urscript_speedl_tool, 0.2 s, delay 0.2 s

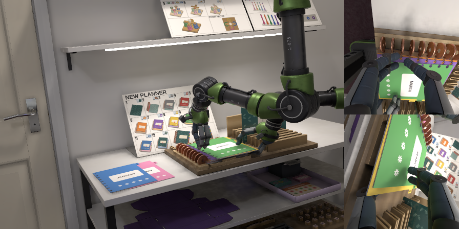R 252 461 1461, -73 55 41, -47 -84 27, 27, tips 0 -22 145, 12 21 147, -12 21 146. L 76 422 1404, -1 100 0, -40 0 92, 8, tips 0 13 146, 12 -12 147, -12 -12 146. Base. Camera 1295, -2 21 98, 100 8 0

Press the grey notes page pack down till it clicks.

speedl(in_tool([0.005, 0.007, -0.001, 0.00, 0.00, 0.00]), a=5) # right
rq_move(202) # right
set_thumb([0.000, 0.000, 0.000]) # right
set_index([0.000, 0.000, 0.000]) # right
set_middle([0.000, 0.000, 0.000]) # right
speedl(in_tool([0.000, 0.000, 0.000, 0.00, 0.00, 0.00]), a=5) # left
rq_move(239) # left
set_thumb([0.000, 0.000, 0.000]) # left
set_index([0.000, 0.000, 0.000]) # left
set_middle([0.000, 0.000, 0.000]) # left
set_base([0.000, 0.000, 0.00])
